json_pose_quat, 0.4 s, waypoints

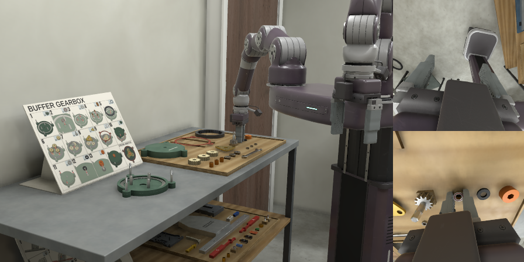R -45 -673 24, 0 0 -100, -73 -68 0, 20. L 246 340 274, 0 0 -100, 0 -100 0, 94. Base. Camera 980 1118 483, -40 -89 -20, -91 41 1
{"right": {"position": [-0.045, -0.673, 0.024], "rotation": [0.002, -0.917, 0.398, 0.001], "gripper": 0.020}, "left": {"position": [0.246, 0.340, 0.274], "rotation": [0.001, -1.000, 0.000, 0.000], "gripper": 0.094}, "base": [0.000, 0.000, 0.000]}

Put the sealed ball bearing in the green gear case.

{"right": {"position": [-0.045, -0.674, 0.039], "gripper": 0.000}, "left": {"position": [0.246, 0.339, 0.275]}}
